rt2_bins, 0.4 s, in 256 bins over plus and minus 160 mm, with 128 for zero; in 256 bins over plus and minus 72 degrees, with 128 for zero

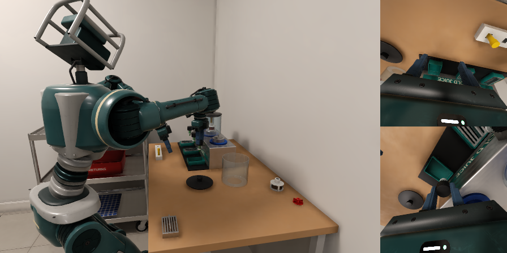R 569 -98 133, 0 0 -100, 98 19 0, 31. L 454 19 101, 26 -22 -94, 63 78 0, 76. Base. Camera -314 -783 504, 74 63 -25, 65 -76 0

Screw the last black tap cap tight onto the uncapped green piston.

0 128 128 128 128 128 123 208 128 128 128 128 128 128 79 128 128 128
